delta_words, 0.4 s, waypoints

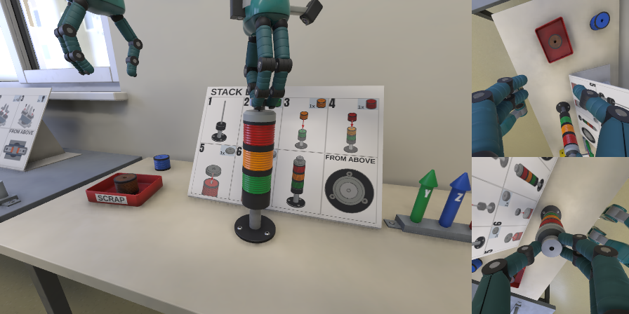R 37 10 315, -1 100 0, 24 0 -97, 22, tips 0 -20 145, 12 19 146, -12 20 146. L -237 -42 400, 0 100 1, 58 0 82, 63, tips 0 41 145, 12 -40 146, -12 -39 146. Base. Head 17 19. Camera 255, 0 32 95, 100 0 0

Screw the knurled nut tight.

R right 0 cw 54 close 16t500511497i500493498m500490497 L right 0t500500500i500500500m500500500
